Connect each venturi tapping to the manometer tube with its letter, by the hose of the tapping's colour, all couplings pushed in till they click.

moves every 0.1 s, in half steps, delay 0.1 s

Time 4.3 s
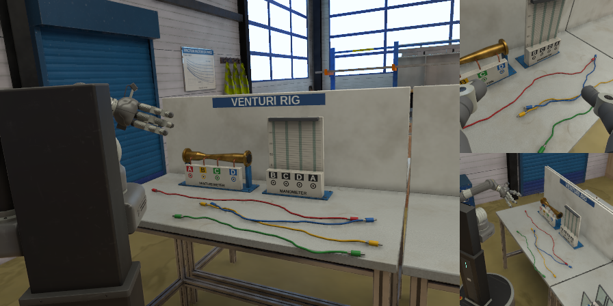C512 R442534567586543529534495406117t500426676i530624657m500566678r470624657e312542489

R601522472499512512500t500507500m500488500
R601524472499512512500t500508500m500488500
R600526473498512513500t500508500m500488500
R600528473501512513500t500509500m500488495
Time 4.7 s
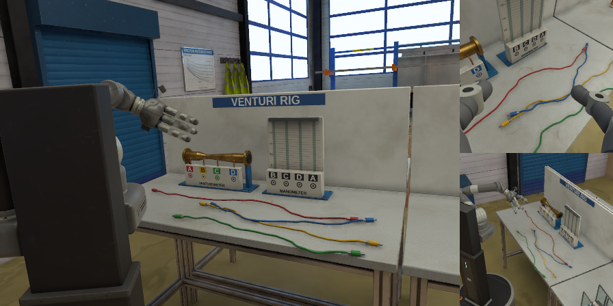C512 R464540560583552520525497403095t500434676i530624657m500552678r470624657e319525507

R600530473499512512500t500509500m500488490
R600530473499512512500t500510499m500487483e572412583
R599530475499512512500t500510499m500489486
R598532472499512512500t500510500m500489492
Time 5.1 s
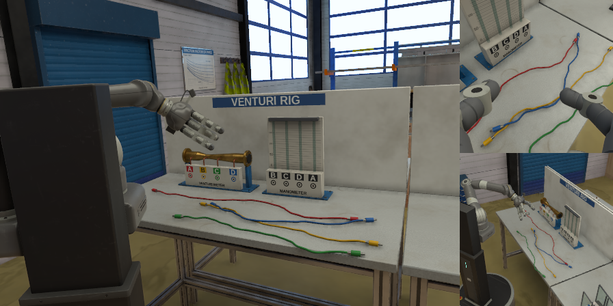C512 R486547554579560512516499401068t500444676i530624657m500535663r470624657e335506526

R600532473499510512500t500511494m500490497
R600534473499510512500t500512489m500494499
R599534475499510512500t500512485m500494499
R596536476499510512500t500513486m500497500
